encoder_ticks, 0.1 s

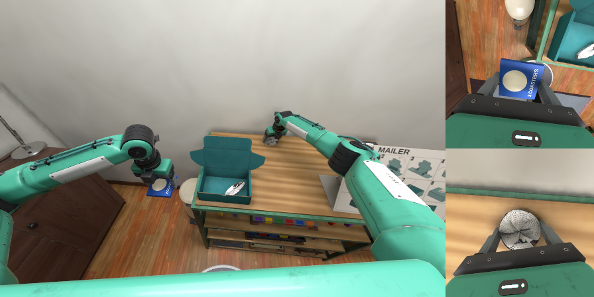R joints 71 28 -80 42 76 -62 8, 832 -346 27, 28 3 -96, 12 -99 0, 83. L joints 67 51 -69 130 80 -101 68, 435 200 191, 1 0 -100, -14 -99 0, 84. Torso joints 718. Base. Camera 138 -4 662, 70 -3 -71, -5 -100 0
2854,2364,1137,2521,2911,1348,2135,83,2810,2624,1268,3527,2963,895,2818,84,718,0,0,2048

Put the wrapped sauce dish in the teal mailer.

2892,2422,1115,2632,2917,1311,2192,81,2810,2624,1269,3529,2963,894,2820,81,718,0,0,2048
